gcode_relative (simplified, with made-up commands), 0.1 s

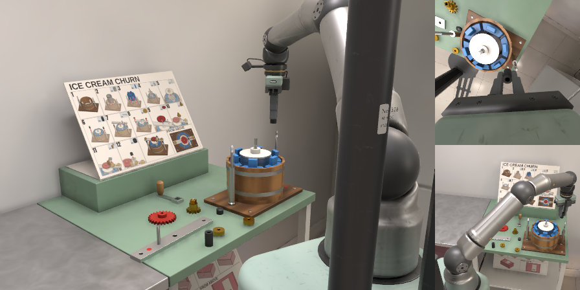R 659 -226 247, 0 1 -100, 78 -62 -1, 18. Base. Camera -409 505 512, 86 -43 -27, -45 -89 -1

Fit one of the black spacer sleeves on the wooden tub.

G91 G1 X4.2 Y-6.5 Z-3.5 A0.0 B0.0 C0.0 S7.8
